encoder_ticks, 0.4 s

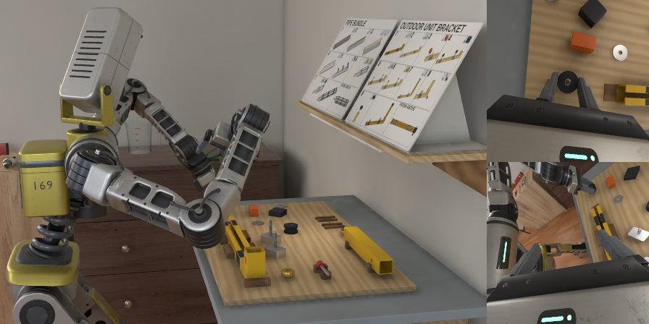R joints 68 38 -37 105 -59 90 -5, 370 -65 1063, -25 78 -57, 90 -3 -43, 110. L joints -43 118 23 130 -123 43 71, 430 272 848, 52 -7 -85, -13 -99 0, 37. Torso joints 319. Base. Camera 108 -1802 1431, 18 96 -21, 98 -18 -1
2816,2480,1630,3245,1372,3073,1989,110,1564,3395,2311,3530,644,2534,2855,37,319,0,0,2048

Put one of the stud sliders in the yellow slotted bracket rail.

2817,2480,1630,3245,1372,3073,1990,110,1545,3385,2308,3532,611,2535,2873,56,319,0,0,2048
